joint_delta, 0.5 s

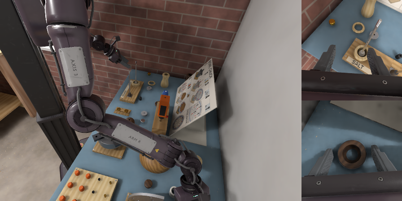R joints -9 29 18 60 15 -56 73, 283 -691 20, -12 -60 -79, -98 18 1, 72. L joints -39 32 -28 126 22 -32 12, 354 145 158, 73 -15 -67, -20 -98 0, 60. Torso joints 946. Base. Camera 49 -714 680, 37 64 -67, 89 -44 8

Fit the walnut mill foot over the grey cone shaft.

R505501496487503511502488 B500500500
